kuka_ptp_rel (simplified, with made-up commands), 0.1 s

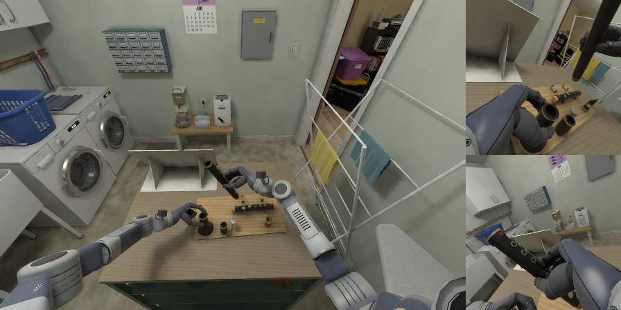R joints 31 27 -48 72 79 -38 3, 595 -18 262, 6 89 -46, 99 -1 10, 22, tips 15 28 124, 19 65 126, 4 64 125, -13 63 121, -28 59 109. L joints 34 48 -107 32 -7 48 123, 537 86 95, -22 -84 -50, -97 25 0, 31, tips 15 -21 124, 24 -65 126, 6 -68 125, -10 -43 56, -22 -42 51. Torso joints 807. Base. Head -5 42. Camera 119 -7 835, 74 -6 -67, -9 -100 0

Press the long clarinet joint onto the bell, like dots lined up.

R: GRIP(6.2)
L: PTP_REL {A1 -2.18, A2 -0.06, A3 0.56, A4 -3.25, A5 0.22, A6 2.67, A7 -0.41}
L: GRIP(15.9)
